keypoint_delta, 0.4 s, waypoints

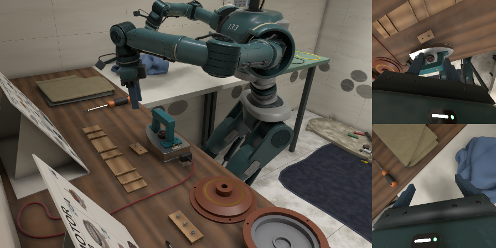R -208 376 1433, -48 87 -4, -8 0 100, 100. L -139 396 868, 14 99 0, 1 0 100, 50. Base. Camera 558, 2 48 88, 100 -4 0

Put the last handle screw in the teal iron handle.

R500500500 L492604466474499507518499514 B500500500
